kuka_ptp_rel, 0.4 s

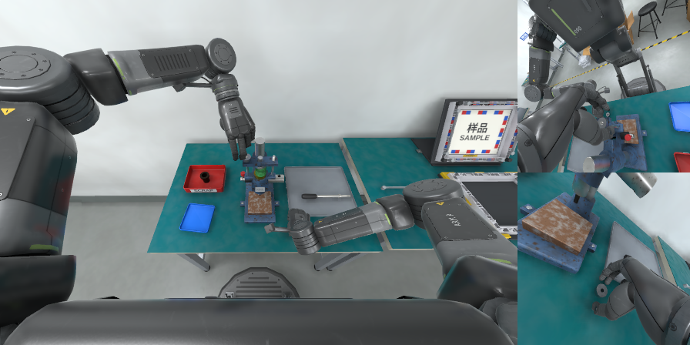R joints 60 35 -119 116 7 -81 120, 325 -132 757, 0 0 -100, 99 -17 0, 44, tips 15 17 124, 24 76 126, 6 76 125, -10 40 66, -21 39 59. L joints 104 20 -106 73 141 -94 -106, 426 67 1086, 0 0 -100, 91 41 0, 32, tips 15 -23 124, 24 -70 125, 7 -70 125, -10 -40 66, -21 -39 59. Torso joints 359. Base. Head 0 52. Camera 71 -1 1444, 61 0 -79, 0 -100 0

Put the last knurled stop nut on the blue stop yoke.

R: PTP_REL {A1 -0.08, A2 0.00, A3 -0.06, A4 -0.15, A5 -0.08, A6 0.14, A7 0.05}
R: GRIP(44.3)
L: PTP_REL {A1 6.89, A2 17.45, A3 -6.27, A4 19.69, A5 -1.47, A6 28.31, A7 33.94}
L: GRIP(32.1)
